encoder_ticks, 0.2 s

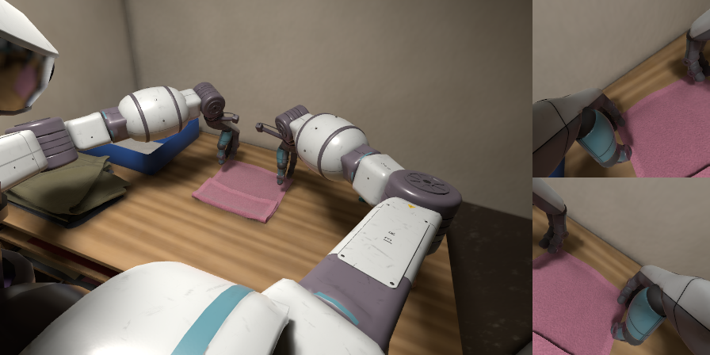R joints 98 23 -89 71 62 -66 53, 881 -38 57, -19 2 -98, 98 2 -19, 41, tips 21 27 153, 30 88 154, 6 89 154. L joints 84 32 -64 71 54 -73 34, 895 187 58, -19 -1 -98, -98 4 19, 40, tips 21 -28 153, 30 -88 154, 6 -88 154. Torso joints 516. Base. Camera 16 -247 683, 77 24 -58, 35 -93 9
3158,2314,1037,2858,2754,1294,2646,41,21,27,153,30,88,154,6,89,154,3009,2406,1316,2856,2661,1222,2429,40,21,-28,153,30,-88,154,6,-88,154,516,0,0,2048

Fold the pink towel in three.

3157,2302,1031,2830,2711,1333,2651,41,21,27,153,30,89,154,6,89,154,3015,2386,1312,2817,2633,1268,2415,40,21,-27,153,30,-88,154,6,-89,154,516,0,0,2048
